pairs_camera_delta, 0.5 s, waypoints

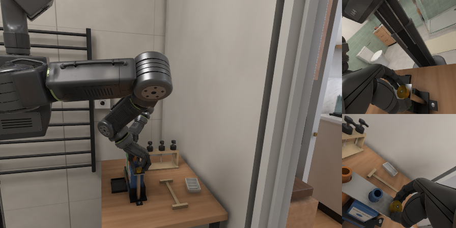R -119 205 810, -5 97 23, 99 2 16, 17, tips 9 23 104, 19 52 104, 8 53 104, -9 36 47, -18 35 43. L -186 150 1024, -5 97 23, 51 -17 85, 29, tips 16 -19 104, 19 -61 105, 5 -60 104, -8 -33 51, -18 -33 45. Base. Camera 517, 4 -97 -23

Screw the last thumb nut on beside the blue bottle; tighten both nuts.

R: position x=+1 y=-1 z=+3 rotation rx=+0.1 ry=+0.5 rz=-0.1 grip=-15 thumb thumb_x=+17 thumb_y=+35 thumb_z=-18 index index_x=-2 index_y=-13 index_z=-5 middle middle_x=-4 middle_y=-16 middle_z=-9 ring ring_x=+1 ring_y=-1 ring_z=+0 little little_x=+1 little_y=-1 little_z=+1 | L: position x=+0 y=+1 z=+1 rotation rx=+2.0 ry=-47.5 rz=-11.2 grip=+1 thumb thumb_x=-3 thumb_y=+0 thumb_z=+0 index index_x=+1 index_y=+1 index_z=+1 middle middle_x=+0 middle_y=-1 middle_z=+0 ring ring_x=+0 ring_y=-1 ring_z=+4 little little_x=+0 little_y=+0 little_z=+4 | base forward=+0 left=+0 turn_left=+0.0
